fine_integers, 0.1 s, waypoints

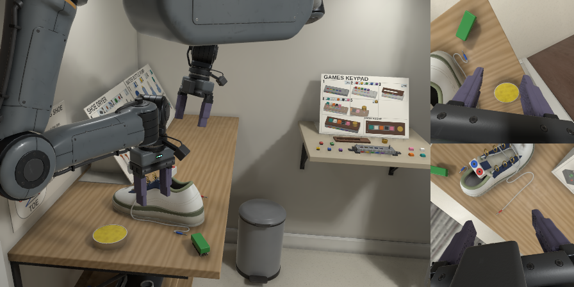R 377 -193 270, -4 26 -96, 99 16 0, 94. L 160 53 180, -1 0 -100, -15 99 0, 60. Base. Camera -608 457 648, 74 -56 -36, -59 -80 3
37660,-19316,27039,-19003,-22271,-2513,9400,15981,5321,18035,2434,-31264,-21,6000,0,0,0

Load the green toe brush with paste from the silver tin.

37576,-19359,27018,-19013,-22270,-2518,9400,15835,5304,18032,2365,-31287,-37,6000,1204,208,213
